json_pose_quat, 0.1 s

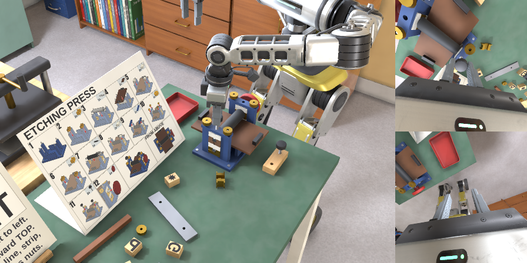R 335 -175 1122, 0 1 -100, -1 -100 -1, 48. L 490 112 998, 0 0 -100, 78 63 0, 28. Base. Camera 1111 743 1761, -48 -55 -68, -75 66 0
{"right": {"position": [0.335, -0.175, 1.122], "rotation": [0.003, -1.000, 0.004, 0.002], "gripper": 0.048}, "left": {"position": [0.490, 0.112, 0.998], "rotation": [0.002, 0.429, 0.903, 0.001], "gripper": 0.028}, "base": [0.000, 0.000, 0.000]}

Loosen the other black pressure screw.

{"right": {"rotation": [0.003, -1.000, 0.004, 0.001]}, "left": {"rotation": [0.001, 0.185, 0.983, -0.001], "gripper": 0.000}}
